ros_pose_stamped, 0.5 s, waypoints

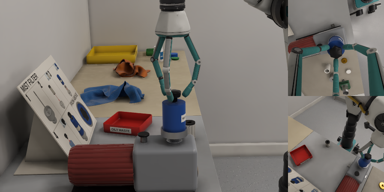R 448 273 263, 0 1 -100, -67 74 0, 43, tips 0 -28 199, 24 14 199, -24 14 199. Camera 508 1305 577, 1 -96 -30, -100 0 -3
pose: {position: {x: 0.4483, y: 0.2734, z: 0.2633}, orientation: {x: -0.358, y: 0.934, z: 0.003, w: 0.001}}
gripper: {position: 0.0429}
thumb: {thumb_x: 0.0000, thumb_y: -0.0278, thumb_z: 0.1990}
index: {index_x: 0.0242, index_y: 0.0138, index_z: 0.1995}
middle: {middle_x: -0.0242, middle_y: 0.0137, middle_z: 0.1995}

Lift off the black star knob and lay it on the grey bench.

pose: {position: {x: 0.4484, y: 0.2731, z: 0.2627}, orientation: {x: -0.173, y: 0.985, z: 0.003, w: 0.001}}
thumb: {thumb_x: 0.0000, thumb_y: -0.0279, thumb_z: 0.1990}
index: {index_x: 0.0239, index_y: 0.0131, index_z: 0.1994}
middle: {middle_x: -0.0235, middle_y: 0.0134, middle_z: 0.1994}
